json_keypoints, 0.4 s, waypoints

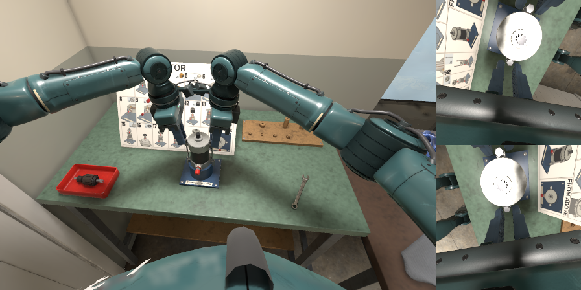R 509 59 1004, -2 15 -99, 100 10 -1, 15. L 508 154 1005, 2 -15 -99, -100 -10 0, 15. Base. Head 6 46. Camera 109 9 1398, 69 7 -72, 11 -99 0
{"right": {"points": [512.2, 40.9, 1123.0, 491.6, 57.0, 1004.5, 526.8, 60.4, 1004.2]}, "left": {"points": [505.4, 171.6, 1123.9, 490.2, 152.0, 1005.2, 524.8, 155.4, 1005.3]}, "base": [0.0, 0.0, 0.000], "head": [0.106, 0.799]}

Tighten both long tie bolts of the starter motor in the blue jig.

{"right": {"points": [514.1, 41.3, 1122.7, 497.6, 56.1, 1004.1, 522.0, 60.8, 1003.9]}, "left": {"points": [503.7, 171.4, 1123.7, 494.0, 151.6, 1005.1, 518.8, 156.2, 1004.9]}, "head": [0.105, 0.796]}
